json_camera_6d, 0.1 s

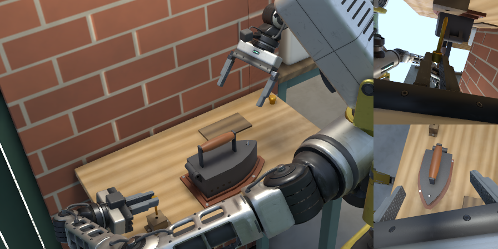R 138 -84 1301, -42 89 18, -78 -46 42, 110. L -86 181 1236, 87 -23 45, -49 -54 68, 15. Base. Camera 1015, -9 -78 -62
{"right": {"position": [0.138, -0.084, 1.301], "rotation": [-0.456, -0.039, -0.889, -0.783, -0.457, 0.421], "gripper": 0.110}, "left": {"position": [-0.086, 0.181, 1.236], "rotation": [-0.085, 0.811, 0.578, -0.494, -0.538, 0.683], "gripper": 0.015}, "base": [0.000, 0.000, 0.000]}

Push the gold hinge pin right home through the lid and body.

{"right": {"position": [0.138, -0.084, 1.301], "rotation": [-0.455, -0.039, -0.889, -0.783, -0.457, 0.421], "gripper": 0.110}, "left": {"position": [-0.067, 0.153, 1.214], "rotation": [-0.229, 0.684, 0.693, -0.447, -0.706, 0.549], "gripper": 0.000}, "base": [0.000, 0.000, 0.000]}
